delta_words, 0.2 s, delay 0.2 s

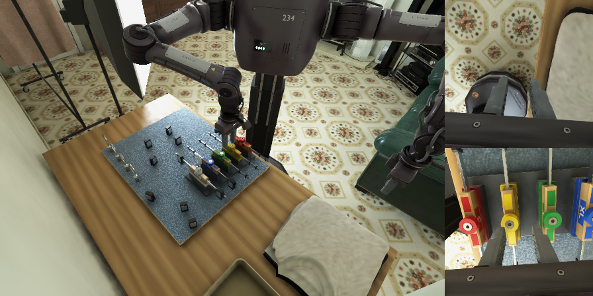R 28 666 664, 1 100 -1, -71 0 -71, 35. L 522 616 419, 0 100 0, -72 0 -70, 28. Base. Camera 1542, 0 73 69, 100 0 0

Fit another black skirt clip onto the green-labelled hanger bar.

R left 85 up 11 near 24 ccw 6 close 7 L left 1 up 1 tipaway 0 B500500500
